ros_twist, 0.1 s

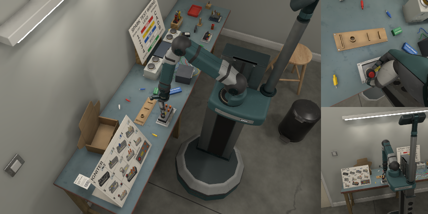R 124 -376 79, 51 33 -80, -67 -43 -60, 20, tips 15 22 124, 15 72 126, 6 43 74. Base. Camera 1058 29 1614, -52 -24 -82, -41 91 0

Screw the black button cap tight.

twist: {linear: {x: 0.008, y: -0.003, z: 0.000}, angular: {x: 0.00, y: 0.00, z: 1.29}}
gripper: {position: 0.020}
thumb: {thumb_x: 0.000, thumb_y: 0.000, thumb_z: 0.000}
index: {index_x: 0.000, index_y: 0.000, index_z: 0.000}
middle: {middle_x: 0.000, middle_y: 0.000, middle_z: 0.000}
cmd_vel: {linear: {x: 0.000, y: 0.000}, angular: {z: 0.00}}
